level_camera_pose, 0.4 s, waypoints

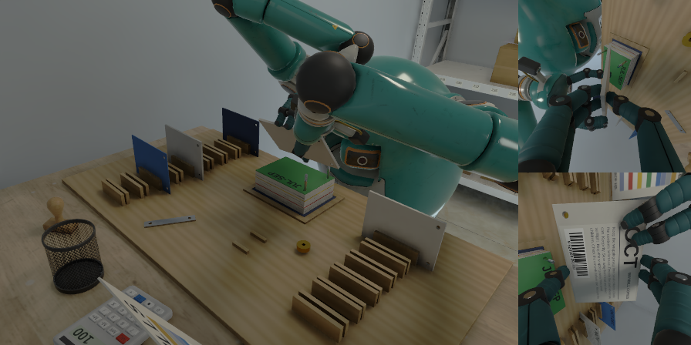R 81 317 724, -53 61 -59, -45 -79 -42, 99, tips 0 -59 146, 12 57 147, -12 57 147. L 98 287 663, 6 64 77, -52 67 -52, 0, tips 0 9 145, 12 -9 146, -12 -8 147. Base. Camera 512, 1 48 88, 100 -2 0
R520579431447561441455421458099t500500500i500500500m500500500 L524572416506564577448567448000t500500500i500500500m500500500 B500500500

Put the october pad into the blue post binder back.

R520579431447561441455421458084t500522500i500483501m500481501 L524570414506564577448568448011t500505500i500495500m500495500
